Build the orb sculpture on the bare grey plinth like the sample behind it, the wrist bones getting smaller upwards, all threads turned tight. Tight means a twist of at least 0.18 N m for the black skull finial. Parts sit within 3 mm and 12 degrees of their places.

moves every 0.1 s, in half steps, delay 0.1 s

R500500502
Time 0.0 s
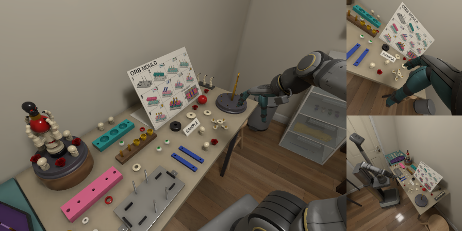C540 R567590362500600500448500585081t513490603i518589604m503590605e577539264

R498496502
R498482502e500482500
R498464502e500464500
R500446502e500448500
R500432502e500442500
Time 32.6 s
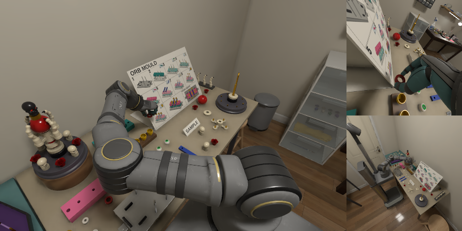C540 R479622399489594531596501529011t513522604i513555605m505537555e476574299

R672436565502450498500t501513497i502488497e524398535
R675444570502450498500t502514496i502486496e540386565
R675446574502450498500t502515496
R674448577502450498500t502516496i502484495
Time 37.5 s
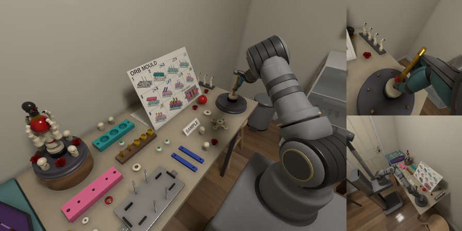C540 R586625454469594513536499593012t513522604i513555605m505538553e563544360

R500536500
hold
hold
hold
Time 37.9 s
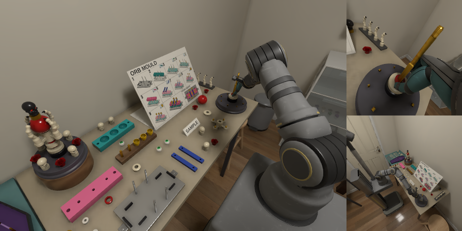C540 R586631454469594513536499593012t513522604i513555605m505538553e564548362

Rt499509498i501492498
Rt500511498i502490498
Rt500506499i501495499
Rt500499500i500500499
Ri500501500
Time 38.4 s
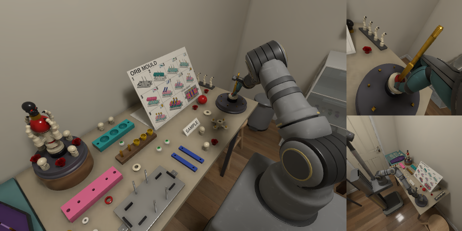C540 R586631454469594513536499593012t514522604i513555605m505538553e564548362

Rt500498500i500501500
Rt500497500i500502500
Rt500496500i500503500
Rt499489500i500510500m500499503
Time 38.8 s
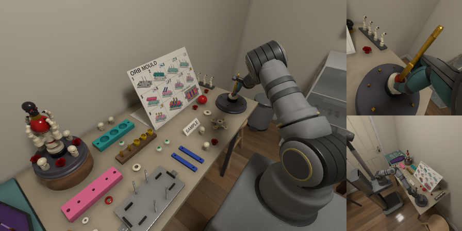C540 R586631454469594513536499593014t514521604i513557605m505538553e564548362

Rt499482500i500514500m500500505
Rt498480500i500515500m500500505
Rt498487500i500508500m500500505
Rt499498500m500499504
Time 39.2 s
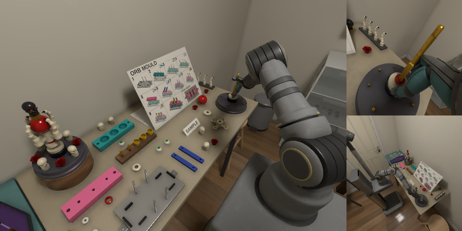C540 R586631454470594513536499593036t513506604i513570605m505538557e564548362

Rt500504500m500499504
R508490497
R521478491
R536462470500498500500
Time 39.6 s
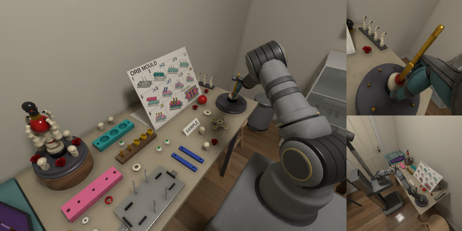C540 R586631454469594513536499593038t513504604i513573605m505536562e564548362

R545450440500496500500
R543442408500492500500
R530438378500484500500
R494444369498474500500
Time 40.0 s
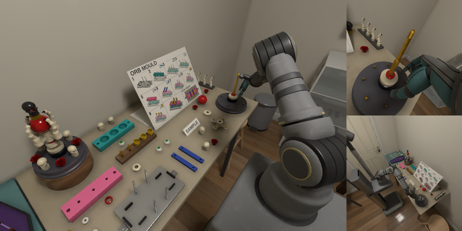C540 R593625447469594513535498594037t513505604i513573605m505536562e566540358

R446460373498464502500e496416420
R400486400496458503500
R365514436496456503500
R352544474496458501500
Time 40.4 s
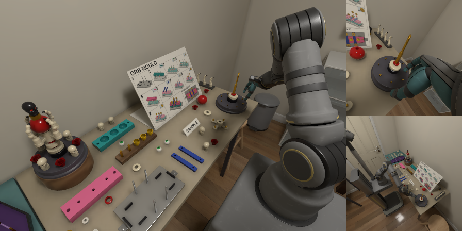C540 R588617428467594508520498598037t513505604i513573605m505536562e567526347

R352566509498464500500
R363578529498472502500
R381580543498480502500
R405570541500486502500
